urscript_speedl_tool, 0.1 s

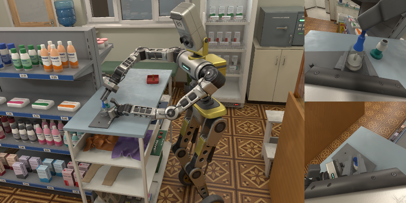R -361 745 1459, -56 68 -47, -64 0 77, 13. L -362 840 1458, -81 30 50, 52 0 85, 43. Base. Camera 1751, -3 47 88, 100 5 0

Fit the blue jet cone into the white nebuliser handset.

speedl(in_tool([-0.044, 0.000, 0.041, 0.00, 0.00, 0.00]), a=5) # right
rq_move(232) # right
speedl(in_tool([0.000, 0.000, 0.000, 0.00, 0.00, 0.00]), a=5) # left
rq_move(178) # left
set_base([0.000, 0.000, 0.00])
